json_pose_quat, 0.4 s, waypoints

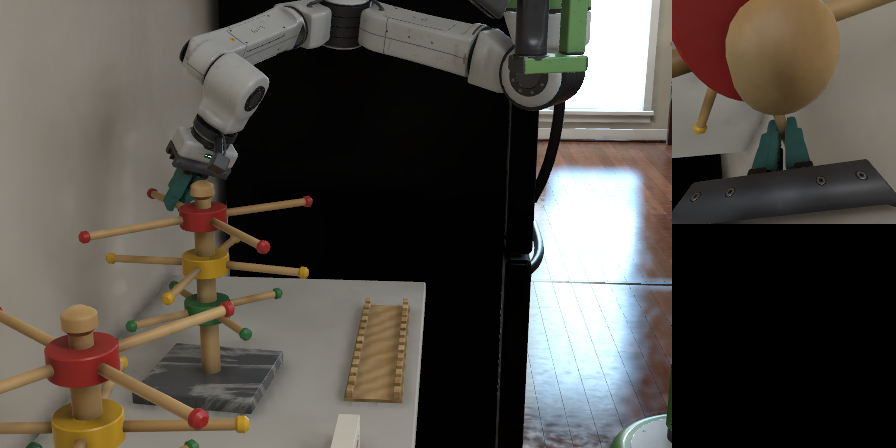R 923 -71 279, 44 -29 -85, 88 32 35, 11. Base. Camera 1018 1440 671, -22 -93 -28, -97 23 -1
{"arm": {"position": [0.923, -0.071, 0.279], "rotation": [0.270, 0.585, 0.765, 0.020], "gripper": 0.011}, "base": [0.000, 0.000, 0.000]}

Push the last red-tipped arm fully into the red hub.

{"arm": {"position": [0.922, -0.063, 0.279], "rotation": [0.136, 0.554, 0.806, -0.158], "gripper": 0.000}, "base": [0.000, 0.000, -0.001]}
